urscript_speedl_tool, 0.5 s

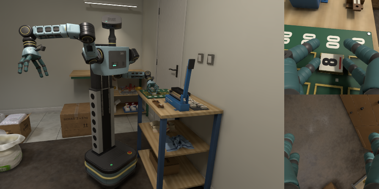R -567 148 923, 23 91 -36, -26 -30 -92, 112, tips 19 -66 131, 19 66 131, -19 66 131, -19 -66 131. L 127 423 1635, 28 62 -74, -94 0 -35, 36, tips 19 26 131, 19 -26 131, -19 -26 131, -19 26 131. Base. Camera 468, 1 27 96, 100 -2 0

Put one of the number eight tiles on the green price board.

speedl(in_tool([0.000, 0.000, 0.000, 0.00, 0.00, 0.00]), a=5) # right
rq_move(0) # right
set_thumb([0.000, 0.000, 0.000]) # right
set_index([0.000, 0.000, 0.000]) # right
set_middle([0.000, 0.000, 0.000]) # right
set_ring([0.000, 0.000, 0.000]) # right
speedl(in_tool([0.000, 0.000, 0.000, 0.00, 0.00, 0.00]), a=5) # left
rq_move(151) # left
set_thumb([0.000, 0.010, 0.000]) # left
set_index([0.000, -0.009, 0.000]) # left
set_middle([0.000, -0.020, 0.001]) # left
set_ring([0.000, 0.020, 0.002]) # left
set_base([0.000, 0.000, 0.000])
